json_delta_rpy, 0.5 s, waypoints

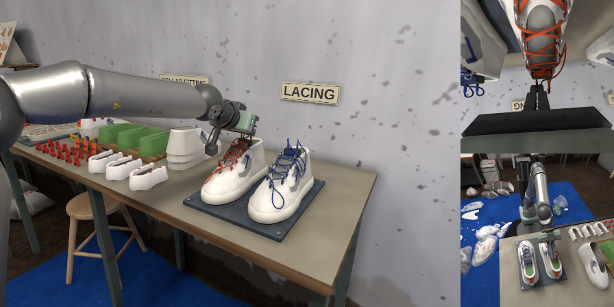R 708 15 157, 87 1 -49, -1 100 0, 3. Base. Camera 69 -349 374, 77 52 -36, 56 -83 0

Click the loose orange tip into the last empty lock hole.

{"arm": {"position": {"x": -6.1, "y": 1.1, "z": 13.5}, "rotation": {"roll": -0.1, "pitch": 0.4, "yaw": 0.1}, "grip": 0.00}}
